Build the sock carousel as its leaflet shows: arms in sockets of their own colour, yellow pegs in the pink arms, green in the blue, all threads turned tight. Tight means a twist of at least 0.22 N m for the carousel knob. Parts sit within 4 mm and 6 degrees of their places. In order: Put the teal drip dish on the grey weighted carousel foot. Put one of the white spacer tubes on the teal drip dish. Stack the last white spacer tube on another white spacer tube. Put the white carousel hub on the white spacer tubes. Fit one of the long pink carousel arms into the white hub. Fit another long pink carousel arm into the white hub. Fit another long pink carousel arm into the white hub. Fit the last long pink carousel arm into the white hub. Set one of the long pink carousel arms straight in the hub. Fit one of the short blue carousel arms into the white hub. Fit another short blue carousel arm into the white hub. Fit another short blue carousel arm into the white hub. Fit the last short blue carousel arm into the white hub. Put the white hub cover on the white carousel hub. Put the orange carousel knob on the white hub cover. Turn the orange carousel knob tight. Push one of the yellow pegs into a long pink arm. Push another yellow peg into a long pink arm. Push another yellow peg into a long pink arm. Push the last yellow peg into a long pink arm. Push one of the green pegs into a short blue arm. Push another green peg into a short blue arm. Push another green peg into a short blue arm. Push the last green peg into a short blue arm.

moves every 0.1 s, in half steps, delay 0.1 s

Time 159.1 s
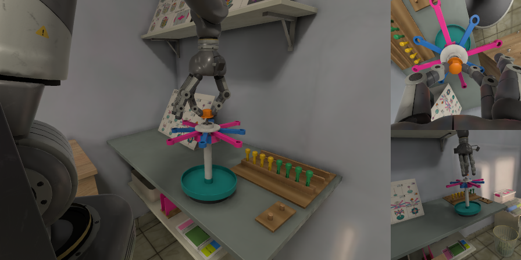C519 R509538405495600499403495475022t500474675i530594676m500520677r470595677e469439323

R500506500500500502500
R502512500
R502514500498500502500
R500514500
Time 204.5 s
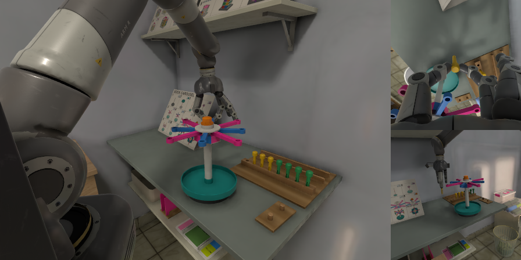C519 R513556451505599509597493523013t500479675i530596676m500516677r470598675e477456357

R437418459494466500500
R443424451492460498500
R447438449492462498500
R453458451492468498500
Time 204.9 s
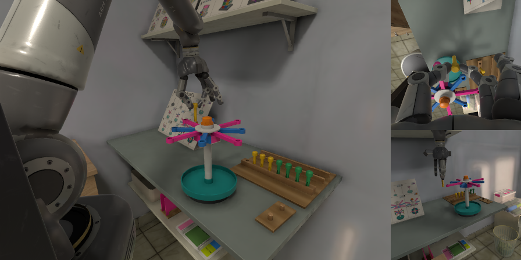C519 R498538442504600508588493546013t500479675i530594676m500516677r470596676e469446345

R465478463492478498500
R479492474494486498500
R490500488
hold
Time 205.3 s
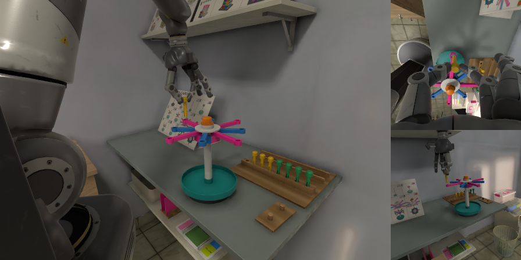C519 R490532434505600505579493561013t500479675i530594676m500516677r470596676e464442337

R500500500
hold
hold
R502502500
R502506502
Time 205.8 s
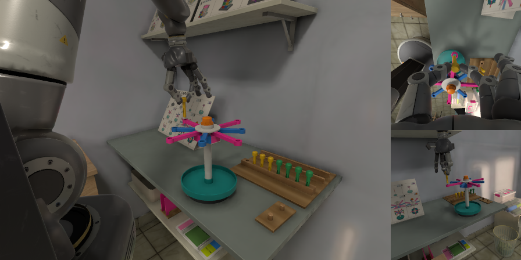C519 R490532433505600504578494562013t500479675i530594676m500516677r470596676e463442337

R502510502
R502514502
R502520500
R500526498
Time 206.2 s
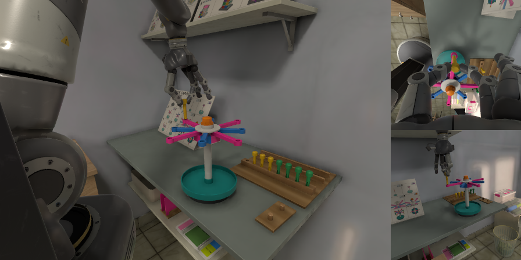C519 R490534434505600504578494562013t500479675i530594676m500516677r470596676e464442338

R500538500
R500548500
R500550500
R500544500
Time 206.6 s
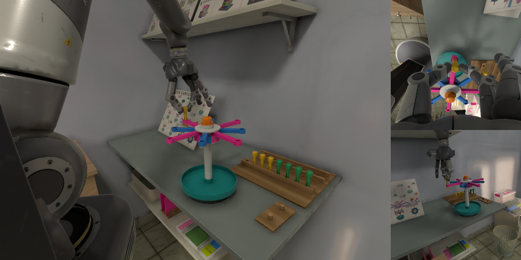C519 R490543434505600504578494562013t500479675i530594676m500516677r470596676e465443340

R500530498
R500516500
hold
hold
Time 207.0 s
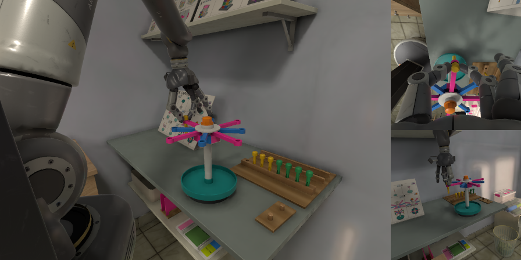C519 R491550434505600504578494562013t500479675i530594676m500516677r470596676e466444342

R500500500
hold
Rt500520492m500470485
Rt500507498m500489496
R500498500t500499500m500501500
Rt500498500m500502500
R500496500t500497500m500502500
R500490500t500496500m500503500
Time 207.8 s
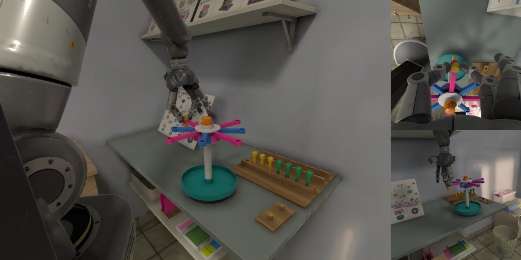C519 R490549434505600504578494562018t500477675i530594676m500519678r470596676e466444342

R500484500t500493500i500514493m500508500r500514492
R506474498502500502500t500495500i500520489m500507500r500517490
R518464496502502502500t500498500r500516490
R540456489506506504500i500514490r500515489
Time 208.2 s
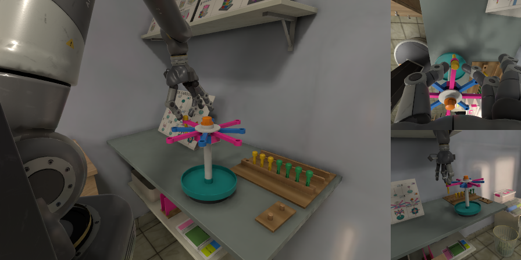C519 R491546434505600505578494562030t500472675i530606670m500525678r470607670e465444340

R558454483510512508500i500511491r500512490
R577460472512518512500i500509493r500509493
R593470462516522512500r500505496
R601484454520526512500i500503498
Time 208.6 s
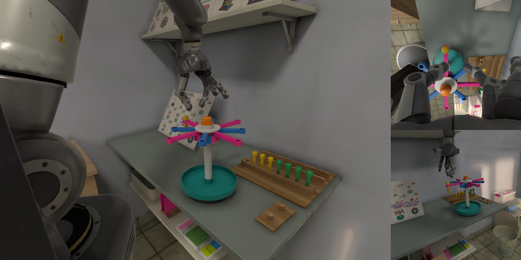C519 R503536430500599511584494554032t500471675i530621659m500527678r470623659e467441334

R599494452520526512500
R599510454518520510500r500501499
R601524462518512508500
R599540472516504506500e556514495
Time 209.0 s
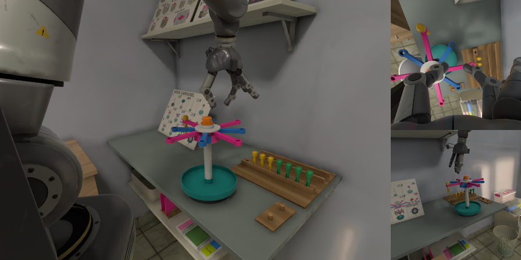C519 R525535420495596526592494538032t500471675i530625657m500527678r470623659e471440327

R596552482514498506500
R590564496510492504500
R582572508508486502500
R569580522506482502500
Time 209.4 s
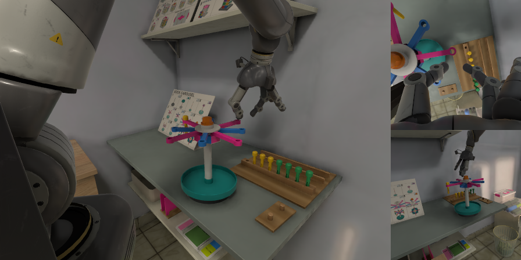C519 R546546416491593536592495538032t500471675i530624657m500527678r470623659e486446328

R557586533504480502500
R539590545502480500500
R523590552502480498500
R507582552500484498500
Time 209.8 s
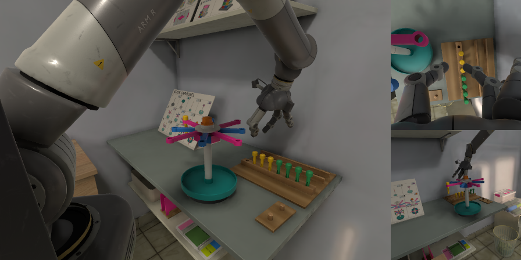C519 R559564422483592536586495552032t500471675i530624657m500527678r470623659e504461337

R497570548500490498500
R493548538500494496500
R493528524500496496500
R492512512
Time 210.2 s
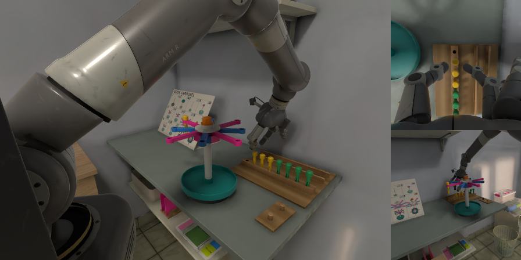C519 R560580432480592534580495559032t500471675i530624657m500527678r470623659e511473345

hold
R498498502
hold
R500502500
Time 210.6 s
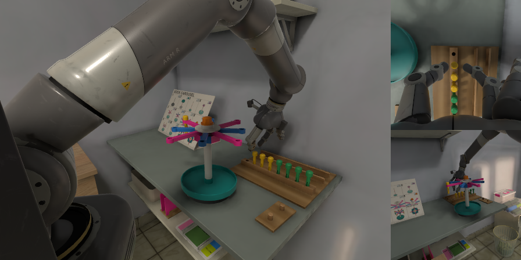C519 R560581434481592534580494560032t500471675i530624657m500527678r470623659e511473347

R500510500
R498520500
R498530500502500500500
R498534500
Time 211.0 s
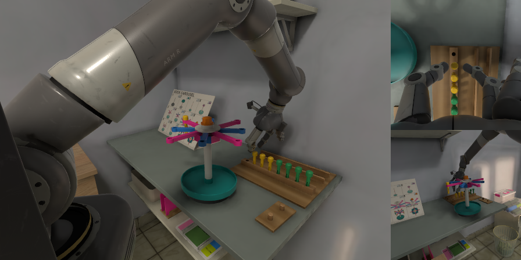C519 R559584434481592534580494560032t500471675i530624657m500527678r470623659e512474347

R500528500
R500518500
R500508500500500500500
hold
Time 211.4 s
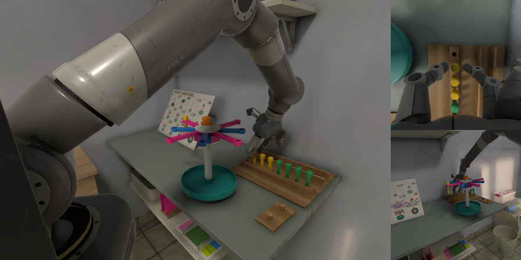C519 R559590434481592535580494560032t500471675i530624657m500527678r470623659e514477348

hold
hold
Rt500504500m500495500
hold
Rt500504500m500495500
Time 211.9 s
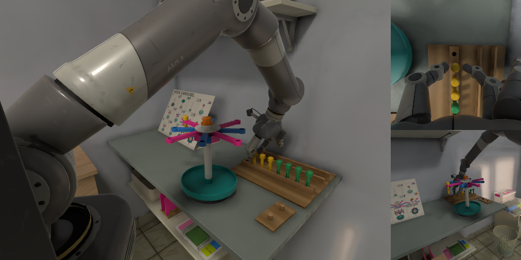C519 R559590434481592535580494560028t500473675i530624657m500525678r470623659e514477348

Rt500504500m500495500
Rt500504500m500495500
Rt500504501m500495500
Rt500499500m500499499
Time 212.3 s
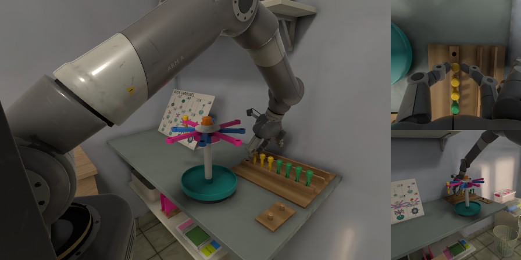C519 R559590434481592535580494560019t500477676i530624657m500519678r470623659e514477348

Rt500509497i500497502m500485494r500500499
Rt500519492i500493506m500470486r500497503
Rt500526488i500492506m500462479r500493505
R500496500i500492506r500493506
